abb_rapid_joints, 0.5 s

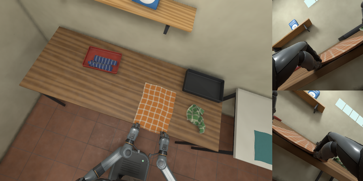R joints -18 34 -45 109 -91 -43 114, 439 -92 25, 73 7 -67, 68 -1 74, 0, tips 16 37 125, 24 50 125, 6 50 125, -13 40 63. L joints -23 32 -37 110 -97 -34 119, 443 111 29, 73 -10 -67, -67 -1 -74, 0, tips 16 -36 124, 24 -49 124, 6 -48 125, -13 -40 62. Torso joints 705. Base. Camera 309 220 1146, 35 -1 -94, 28 -95 11
T_ROB_R: MoveAbsJ [-18.0,33.8,-45.1,108.9,-91.0,-42.9,113.8], vmax, fine, tool0;
T_ROB_R: g_MoveTo 0.0;
T_ROB_R: Set_thumb [16.0,37.1,124.8];
T_ROB_R: Set_index [23.7,50.2,124.8];
T_ROB_R: Set_middle [5.6,49.7,125.3];
T_ROB_R: Set_ring [-13.2,40.5,62.7];
T_ROB_L: MoveAbsJ [-23.3,32.0,-36.8,110.0,-97.1,-33.6,119.0], vmax, fine, tool0;
T_ROB_L: g_MoveTo 0.0;
T_ROB_L: Set_thumb [15.9,-36.3,124.4];
T_ROB_L: Set_index [23.6,-49.0,124.4];
T_ROB_L: Set_middle [5.6,-48.2,125.0];
T_ROB_L: Set_ring [-13.2,-40.4,61.7];
Set_torso [704.7];
Set_base [0.0,0.0,0.0];

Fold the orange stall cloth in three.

T_ROB_R: MoveAbsJ [-20.3,35.1,-45.8,111.4,-92.0,-43.9,113.7], vmax, fine, tool0;
T_ROB_R: Set_thumb [17.2,50.6,120.8];
T_ROB_R: Set_index [22.8,43.5,123.2];
T_ROB_R: Set_middle [5.6,44.6,122.5];
T_ROB_R: Set_ring [-13.2,41.0,58.3];
T_ROB_L: MoveAbsJ [-25.7,33.4,-37.4,112.5,-98.0,-34.7,119.1], vmax, fine, tool0;
T_ROB_L: Set_thumb [17.2,-47.9,120.9];
T_ROB_L: Set_index [22.8,-44.1,122.8];
T_ROB_L: Set_middle [5.6,-44.2,122.9];
T_ROB_L: Set_ring [-13.2,-40.9,58.3];
